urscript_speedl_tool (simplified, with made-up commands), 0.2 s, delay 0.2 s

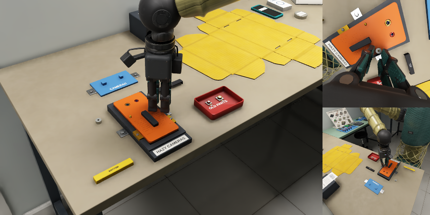R 2 487 606, 0 100 0, 12 0 99, 21. Base. Camera 536, 1 64 77, 100 -1 0

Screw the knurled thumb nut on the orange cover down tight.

speedl(in_tool([0.006, 0.029, 0.000, 0.00, -0.01, -1.91]), a=5)
rq_move(208)
set_base([0.000, 0.000, 0.00])
